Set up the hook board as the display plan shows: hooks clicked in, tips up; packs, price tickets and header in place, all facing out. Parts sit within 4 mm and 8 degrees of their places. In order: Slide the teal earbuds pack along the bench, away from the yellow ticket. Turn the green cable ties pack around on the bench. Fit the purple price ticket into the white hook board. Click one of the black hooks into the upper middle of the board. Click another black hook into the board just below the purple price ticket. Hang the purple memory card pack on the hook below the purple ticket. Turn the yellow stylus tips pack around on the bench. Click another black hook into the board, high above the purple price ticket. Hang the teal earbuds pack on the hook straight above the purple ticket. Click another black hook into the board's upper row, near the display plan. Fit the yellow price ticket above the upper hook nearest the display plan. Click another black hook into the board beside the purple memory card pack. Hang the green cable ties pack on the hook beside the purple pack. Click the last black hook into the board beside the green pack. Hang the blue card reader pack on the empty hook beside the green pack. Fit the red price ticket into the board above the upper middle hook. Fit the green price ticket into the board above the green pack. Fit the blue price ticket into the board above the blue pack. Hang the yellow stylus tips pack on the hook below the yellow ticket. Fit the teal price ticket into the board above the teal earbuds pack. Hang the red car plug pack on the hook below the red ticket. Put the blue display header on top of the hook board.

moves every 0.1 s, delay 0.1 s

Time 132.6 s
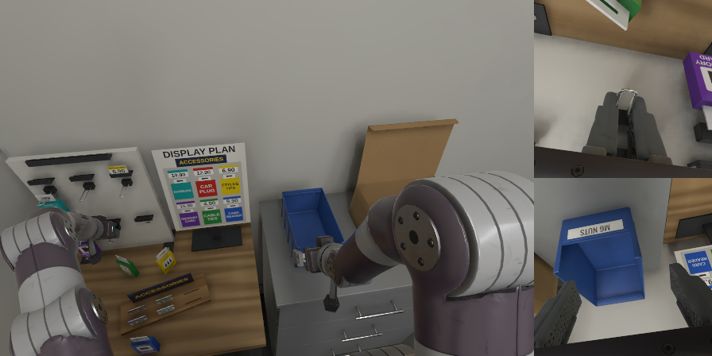C543 R530656344492579561401500487094e539546281 L364695387492586550401500486016e401602315

hold
hold
hold
L501497498
L502488493
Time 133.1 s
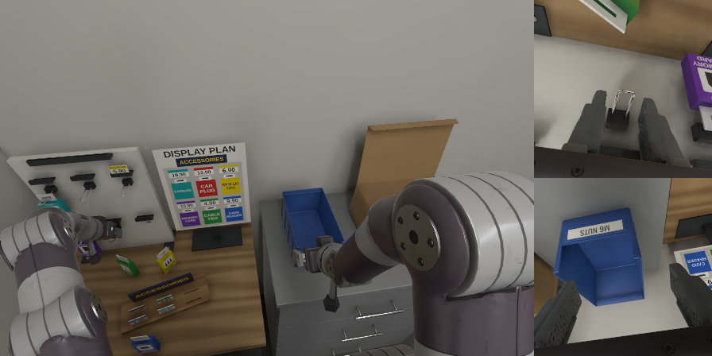C543 R530656344492579561401500487094e539547281 L364695387493586550401500486036e400601315

L504478484500502500538
L508480470499510499500
L511491460499518499500
L512510458499526499500
L513525462500529499500
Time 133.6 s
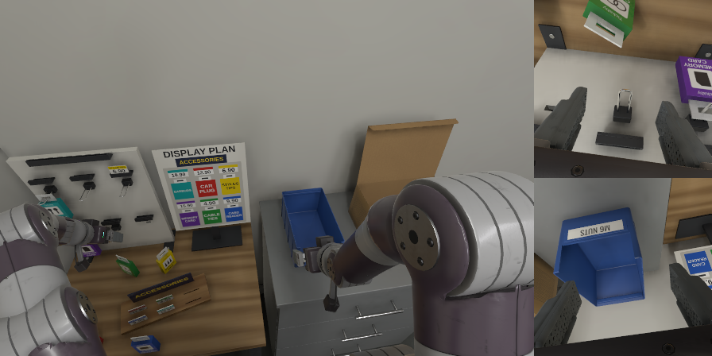C543 R530656344492579561401500487094e539547281 L367689376499587550400500499074e399590309

L512528473501525499500
L510521485501517500500
L507511493500508500500
L504503497500503500500
hold
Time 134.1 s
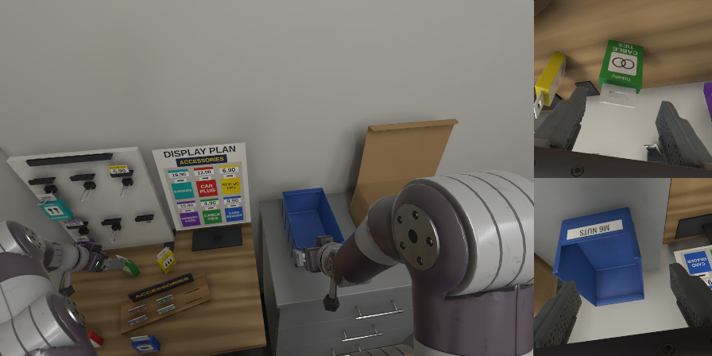C543 R530656344492579561401500487094e539547281 L372700364517587547406500534074e393597306

hold
L502508503
L505518507
L506524510
L505522511500499501497
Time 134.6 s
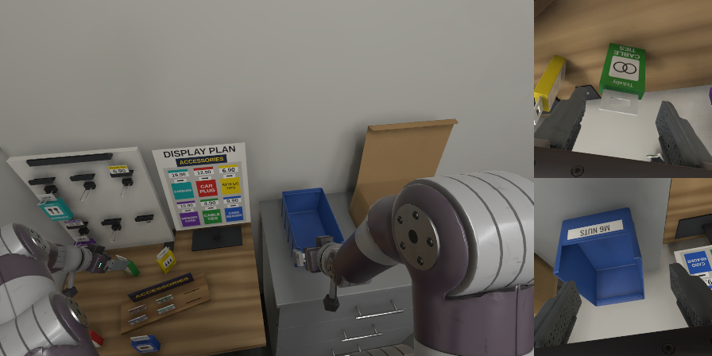C543 R530656344492579561401500487094e539547281 L373704366518587547406500535074e393601307

L505518509
L504513507500500500497
L503508505
L502504502501500500497
L501501500
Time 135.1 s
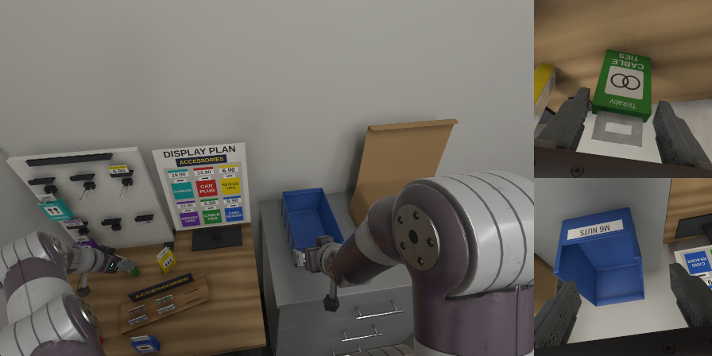C543 R530656344492579561401500487094e539547281 L374713371518587546406501535068e394610310

L501500500500500501497
hold
L501498499500500500497
L501498499
L501499499500500500497
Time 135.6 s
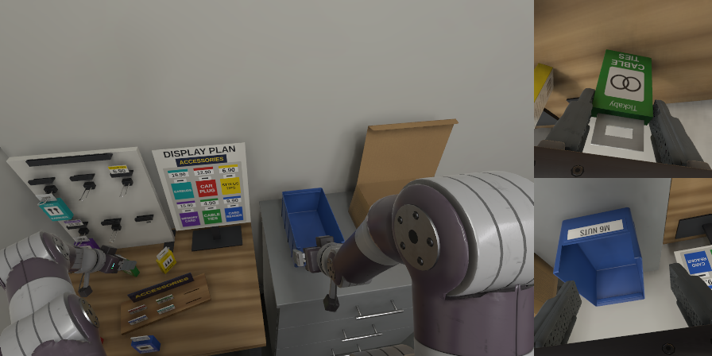C543 R530656344492579561401500487094e539547281 L374714371517587547406500535059e394611311

hold
L501499499500500500497
hold
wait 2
L500490500500498500500
L498481500500494500500
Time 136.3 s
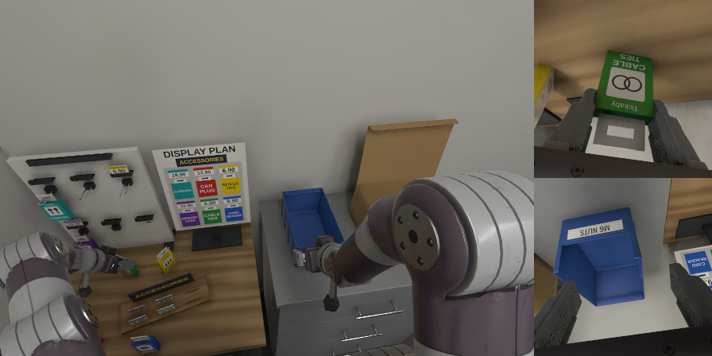C543 R530656344492579561401500487094e539547281 L374714371517587547406500535055e394611311

L493478502501486500500
L489481503501479500500
L486484504500475501500
L486486503500475501500
L489490502501480500500
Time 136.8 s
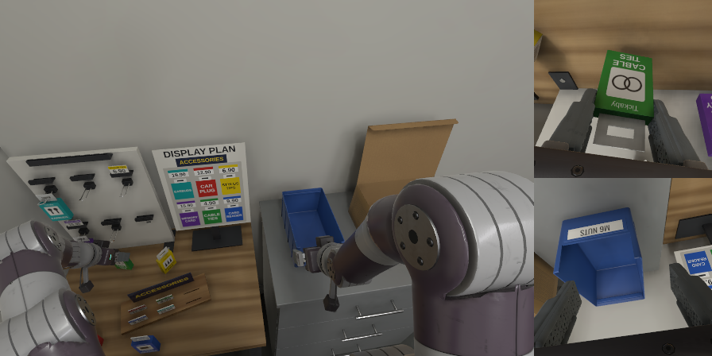C543 R530656344492579561401500487094e539547281 L370705373504586551400500508055e396601310

L493493501501486500500
L497495500500493500500
hold
hold
hold
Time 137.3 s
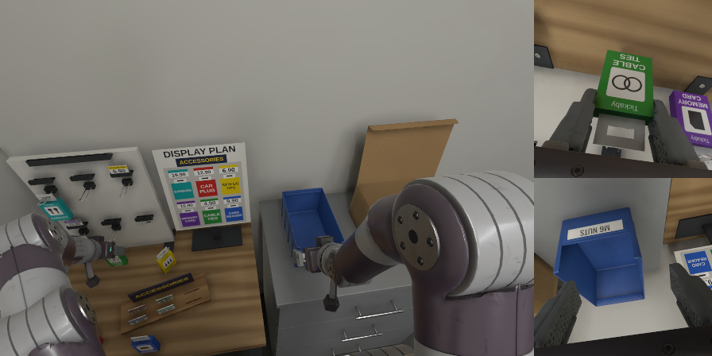C543 R530656344492579561401500487094e539547281 L366702373493586551401500486055e398598311

L499496506
L498494513
L498496516
L498500516
L498502517
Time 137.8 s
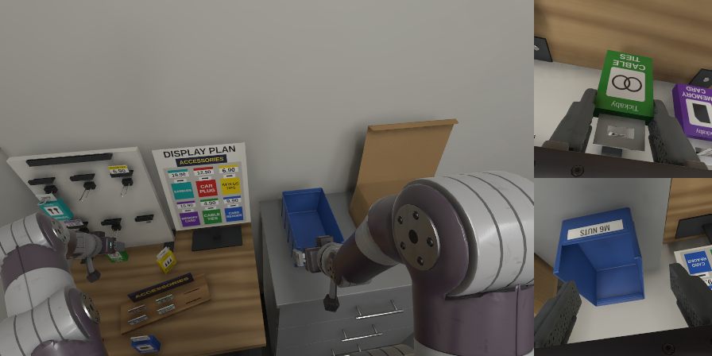C543 R530656344492579561401500487094e539547281 L365701378493586551401500486055e398600312

L498502518500499500500
L498501517
L499500514500500501500
L500499510
L500500505
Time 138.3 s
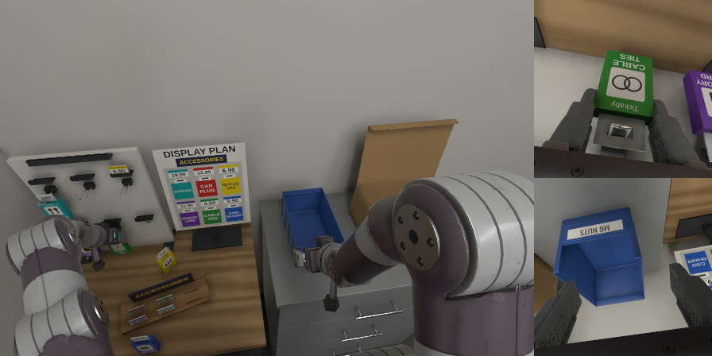C543 R530656344492579561401500487094e539547281 L364702386493586550401500485055e400607315

L500499502
hold
hold
hold
L501499499500500500519
hold
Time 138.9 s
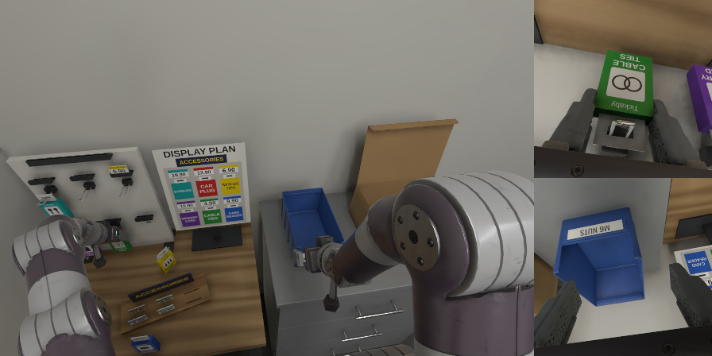C543 R530656344492579561401500487094e539547281 L364703388492586550401500486055e400609316

hold
hold
L501492496
L502482490
L502473482500500500497
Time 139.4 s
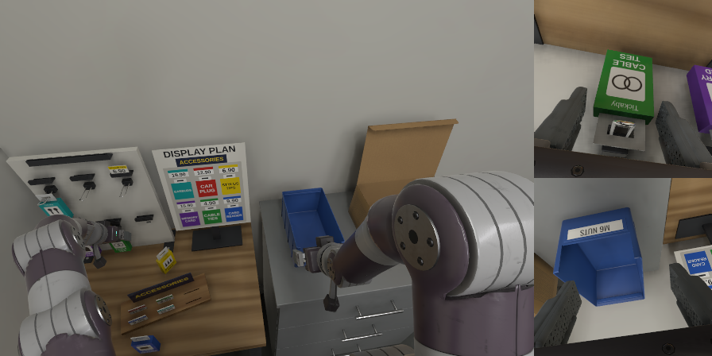C543 R530656344492579561401500487094e539547281 L364702388492586550401500486074e400608316

L501470475500499500500
L496474466501498500497
L487482454502497500500
L480493446503495501497
L477503442503493501500
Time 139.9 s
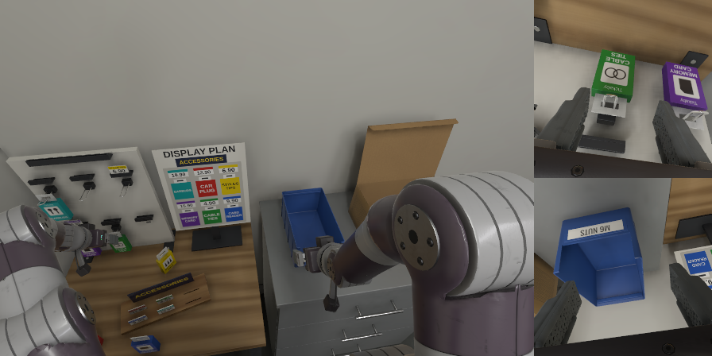C543 R530656344492579561401500487094e539547281 L361690373490585552402500483068e397590308

Re500500499 L476513442503492501497e478497473
L475520445503491501500
L475525448503490501497
L477528448502490500500
L479529448503491501497
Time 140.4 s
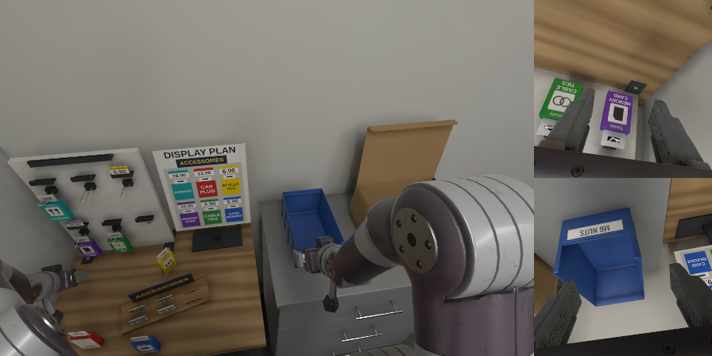C543 R530657344492579561401500487094e539548281 L348698345481582555405500468059e387591294

L481530448503492502500
L482529449503492502497
L485529450503493502500
L488525457503494502497
L492519467502495502500
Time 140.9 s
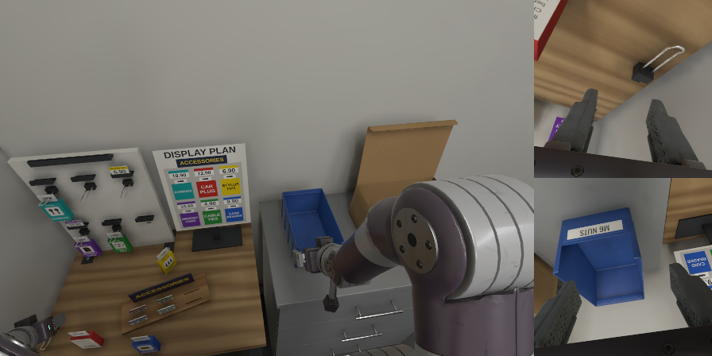C543 R530656344492579561401500486094e539547281 L338714319472578556411500455053e376604278

L496512479501497501497
hold
L500500498500500500497
hold
hold
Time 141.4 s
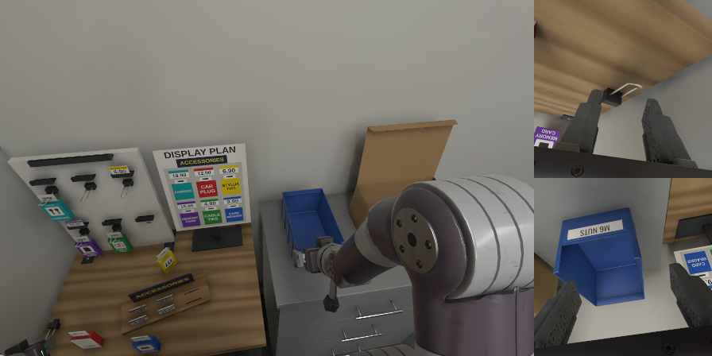C543 R530656344492579561401500487094e539547281 L335720309469576557413500451044e373610271

hold
Re501503493 L496505507
L492512515
L490515518
L491513516
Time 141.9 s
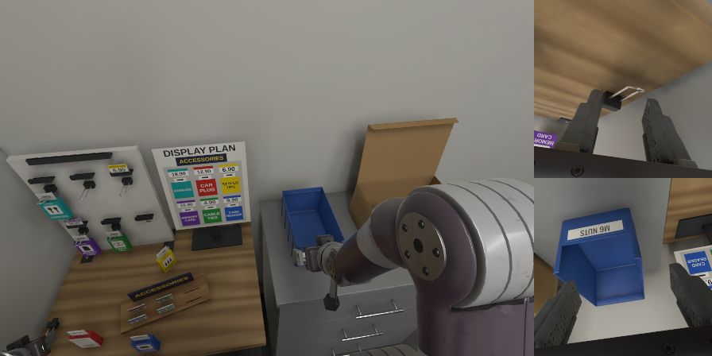C543 R530655344492579561401500487094e539547280 L332722313469576557413500451044e373612273

L494511511
L496506508
L499502504
hold
hold
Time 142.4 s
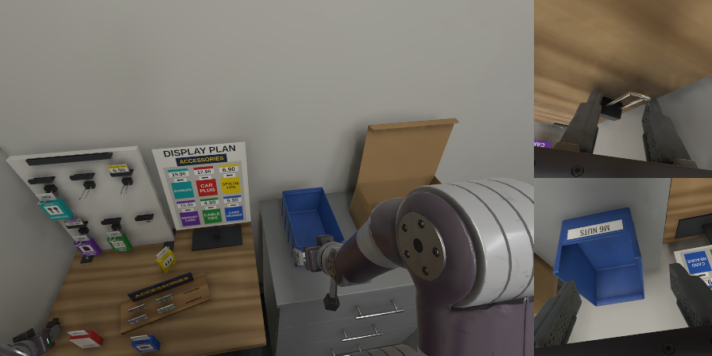C543 R530655344492579561401500487094e539547280 L330727318469576557413500451044e374619276

L500499499499500500460
L500499499499500500460
L501499500500500500467
hold
hold
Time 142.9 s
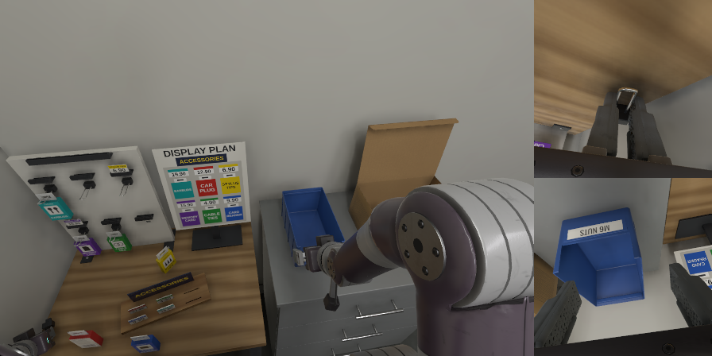C543 R530655344492579561401500487094e539547280 L330727318469577556413500451016e374619276

hold
L503487502
L507476507500501500500
L517469520500504500500
L527470533500507500500
L533470541499508500500
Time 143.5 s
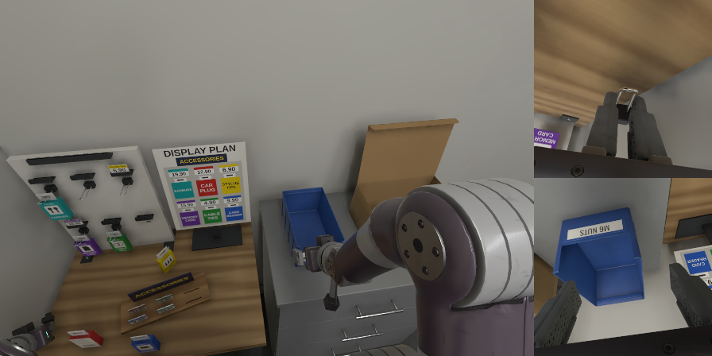C543 R530655344492579561401500487094e539547280 L333719322470577557412500453016e375611279

L537473543500508499500
L539477544500508499500
L542482543500507499500
L543486543500507500500
L544489542501507500500
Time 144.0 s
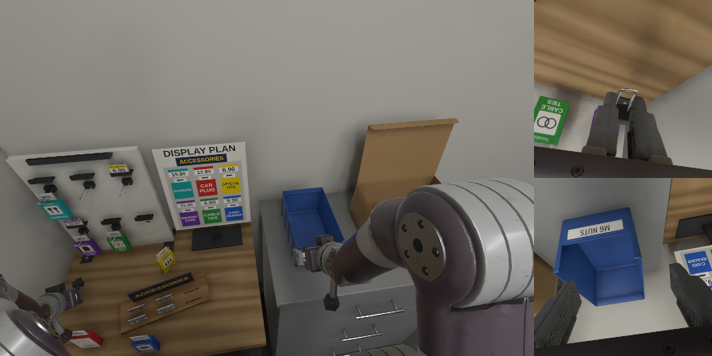C543 R530655344492579561401500487094e539547279 L351707343478578559407500465016e386598294

L545490542501507500500
L546491541500506500500
L545489541501506500500
L545488541501507500500
L543487540502507501500
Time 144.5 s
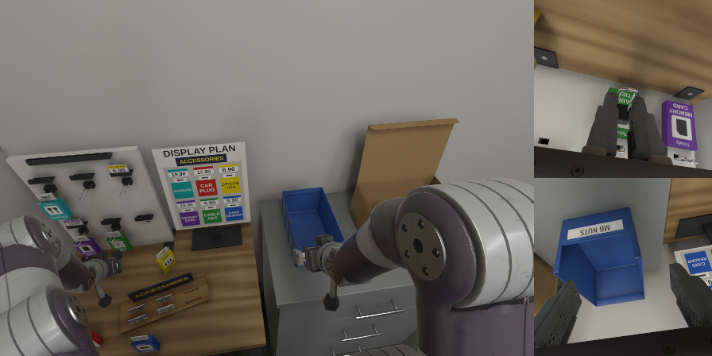C543 R530655344492579561401500487094e539547279 L375702366484577562403500475016e401594308

L540488537502506501500
L532490529501505500500
L523493520501504500500
L512496510
hold
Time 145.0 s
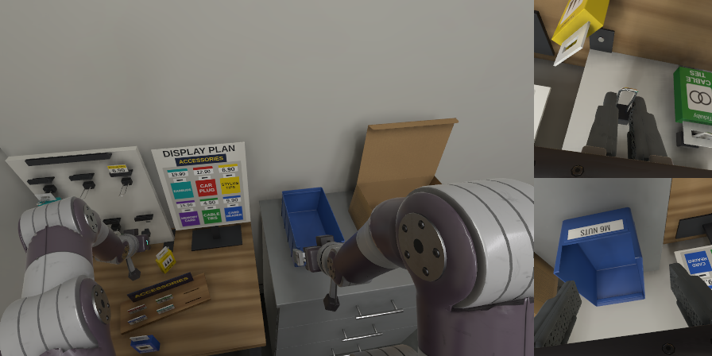C543 R530655344492579561401500487094e539547279 L393697383490576564401499485016e414592316

hold
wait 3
L500499499
hold
hold
hold
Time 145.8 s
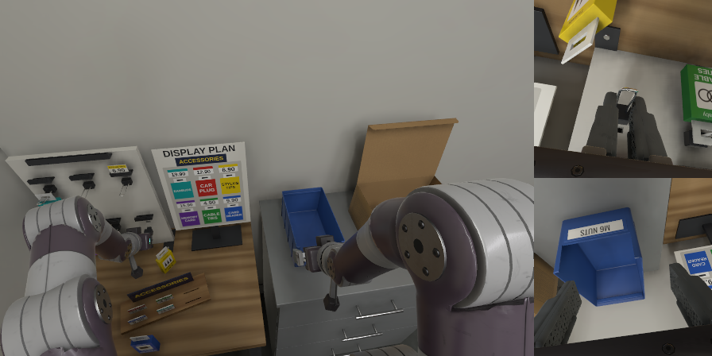C543 R530655344492579561401500487094e539547279 L394697383490576565401500485016e414592316

L500497498495500499500
L500494498491500499500
L497492503493500499500
L496492507
L496495509
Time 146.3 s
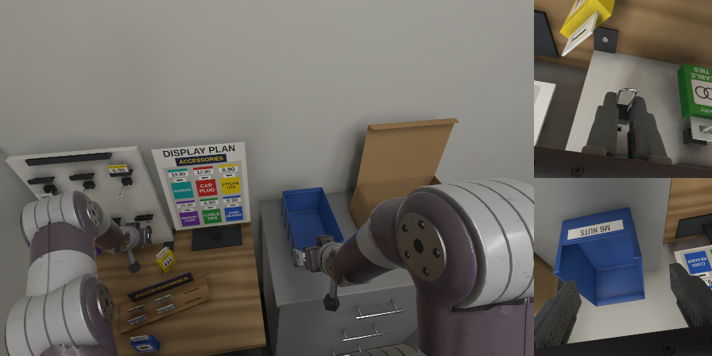C543 R530655344492579561401500487094e539547279 L393695384491581558401500485016e414590317

L498496510
L499497510501500501500
L499498508
L499498508
L499498508
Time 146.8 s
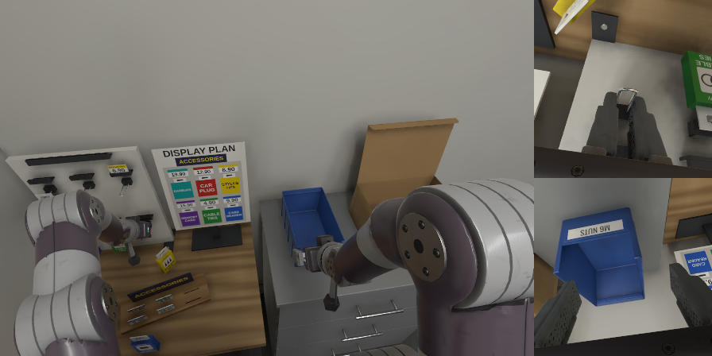C543 R530655344492579561401500487094e539547279 L392694389491581558401499485016e415591319

L500498505
L500499502
hold
hold
L499500506501500500500
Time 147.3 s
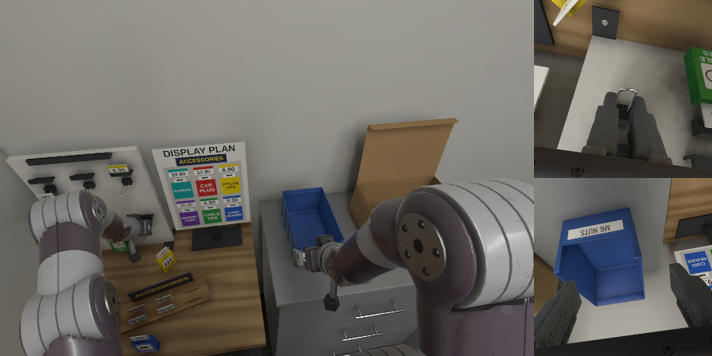C543 R530655344492579561401500487094e539547279 L391694391491581558401499485016e415592320

L498500511502500500500
L498500514503500501500
L497500516504500501500
L496501516
hold
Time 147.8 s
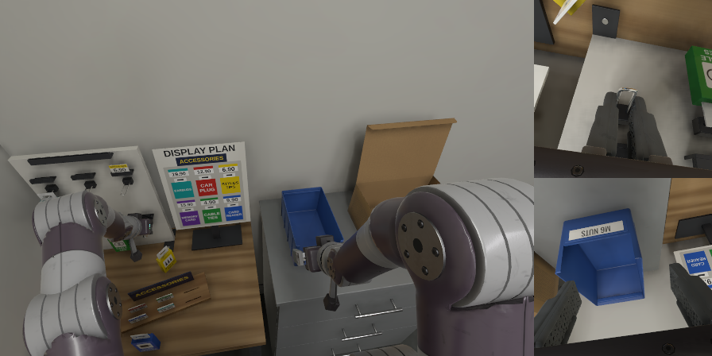C542 R530655345492579561401500487094e538547282 L391694394491581558401499485016e414593323

hold
L497501514503500500500
L498500506502500500500
L499499498500500500500
L500499497
L500499497
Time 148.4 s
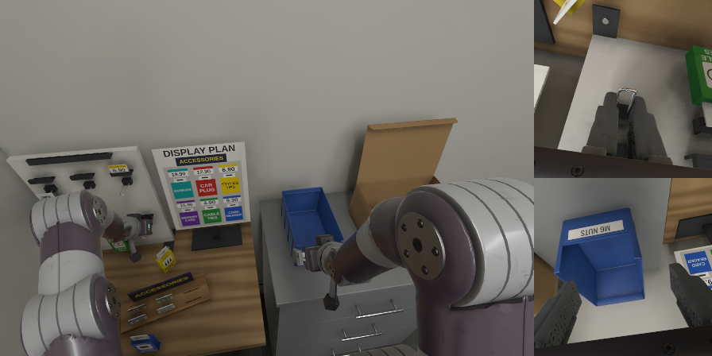C543 R530655344492579561401500487094e539547280 L392694391491581558401499486016e415592320

hold
hold
L500499497500500500520
hold
hold
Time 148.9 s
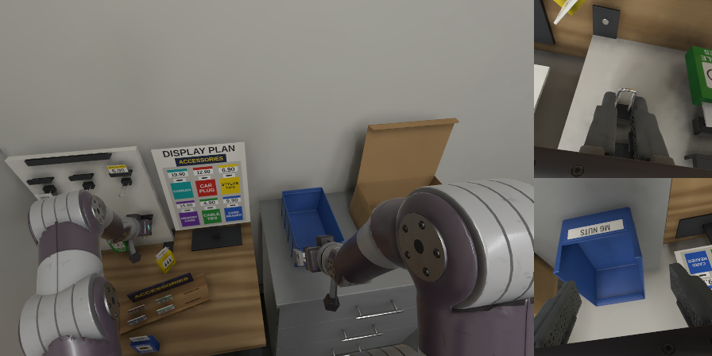C543 R530655344492579561401500487094e539547279 L392694390491581558401499485033e415592319

hold
L501498499
L502489492
L504479482500500500538
L506478468497501499500
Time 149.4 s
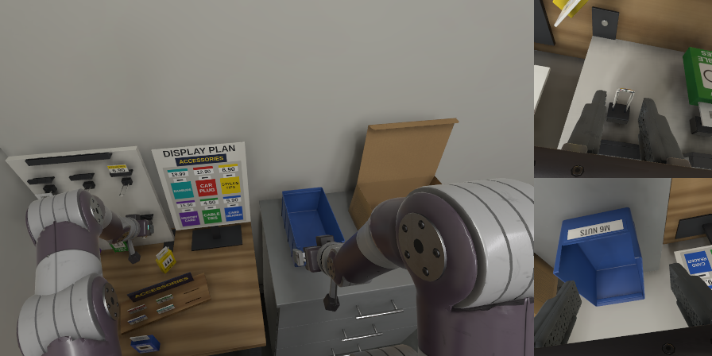C543 R530655344492579561401500487094e539547279 L392692389491581558401499485036e415590318

L509483455495501499500
L512493444493501499500
L515501437493502499500
L516508434494502499500
L516511434495501499500
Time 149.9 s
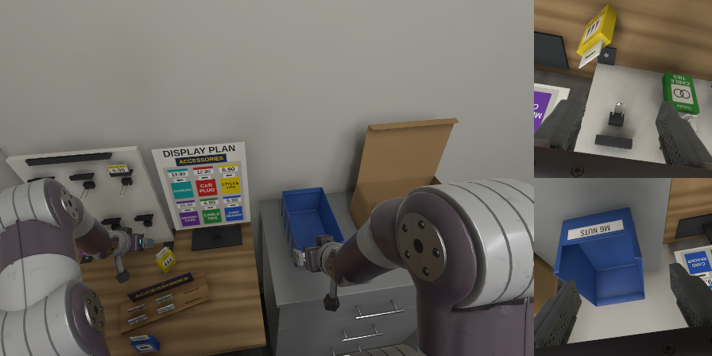C543 R530655344492579561401500487094e539547279 L396686366493585552401499487074e415575309

L517513434496501499500
L517513434496501499500
L517513434496501499500
L517512434496501499500
L516512436496501499500
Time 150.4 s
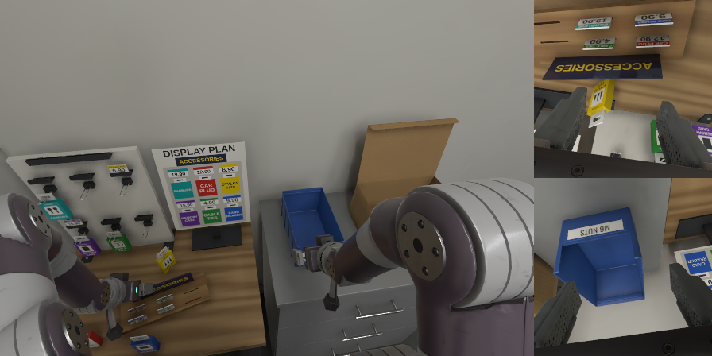C543 R530655344492579561401500487094e539547279 L404693333495589546401500489074e413573298

L515511439496501500500
L513509451497500500500
L510506465498500500500e486508486
L506503481e491505493
Le496502497
